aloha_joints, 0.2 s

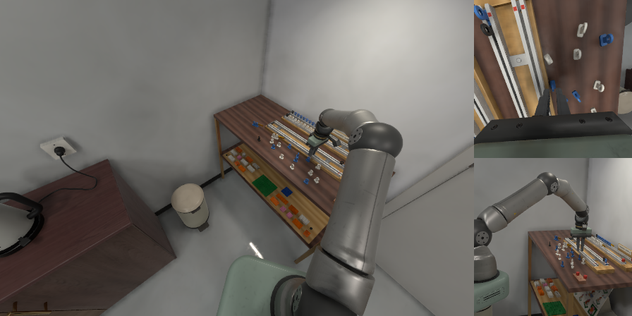R joints 13 57 16 67 -16 59 -44, 697 -48 886, 0 -1 -100, -75 66 0, 12. Torso joints 536. Base. Camera 8 171 1544, 63 18 -75, 27 -96 0
[0.219, 0.988, 0.279, 1.161, -0.279, 1.032, -0.760, 0.11, 0.536, 0.000, 0.000, 0.000]

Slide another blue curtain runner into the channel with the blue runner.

[0.220, 1.000, 0.277, 1.166, -0.280, 1.013, -0.760, 0.11, 0.536, 0.000, 0.000, 0.000]
